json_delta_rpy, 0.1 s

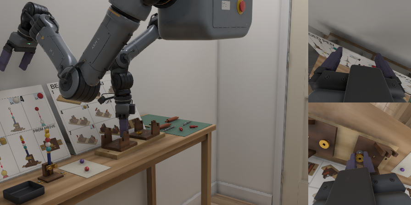R 369 -11 63, 0 0 -100, -57 82 0, 23. L 614 291 344, 48 21 -85, 26 -96 -8, 94. Base. Camera -584 1007 464, 61 -77 -20, -79 -61 -2

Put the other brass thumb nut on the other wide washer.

{"right": {"position": {"x": 0.7, "y": 0.2, "z": -4.2}, "grip": 0.00}}
